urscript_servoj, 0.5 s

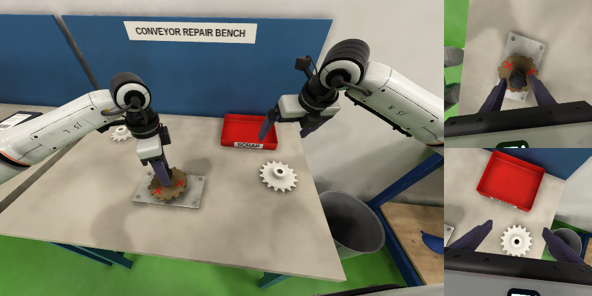R joints 70 53 -55 115 -113 99 55, 509 -260 165, 40 -1 -92, -4 -100 0, 128. L joints 76 29 -71 97 -101 103 165, 467 117 95, 0 0 -100, 98 18 0, 58. Torso joints 385. Base. Head -9 45. Camera 150 -12 497, 70 -10 -71, -15 -99 0
servoj([1.2186, 0.9324, -0.9569, 2.0099, -1.9797, 1.7269, 0.9524]) # right
rq_move(0) # right
servoj([1.3288, 0.5023, -1.2416, 1.6897, -1.7606, 1.8003, 2.8856]) # left
rq_move(139) # left
set_torso([0.385])
set_base([0.000, 0.000, 0.0000])
set_head([-0.1486, 0.7854])

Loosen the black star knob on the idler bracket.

servoj([1.3585, 0.5187, -1.2817, 1.6996, -1.7373, 1.7660, 2.0616]) # left
set_base([0.000, 0.000, 0.0001])
